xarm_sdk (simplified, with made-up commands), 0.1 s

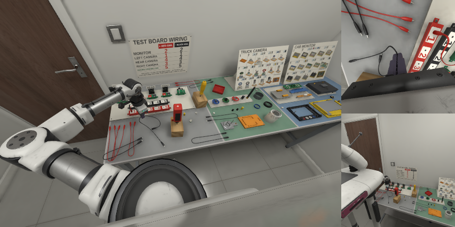R 695 70 80, 0 0 -100, 90 43 0, 1. Base. Head -11 52. Camera 243 -15 654, 60 -12 -79, -20 -98 0
arm.set_servo_cartesian([694.9, 70.1, 79.6, 179.9, 0.4, 115.4])
arm.set_gripper_position(8)
base.move(0.0, 0.0, 0.0)
head.move(-11.4, 52.2)

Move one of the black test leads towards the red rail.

arm.set_servo_cartesian([714.3, 80.4, 47.6, 179.6, 0.3, 115.5])
arm.set_gripper_position(1)
head.move(-11.3, 52.2)
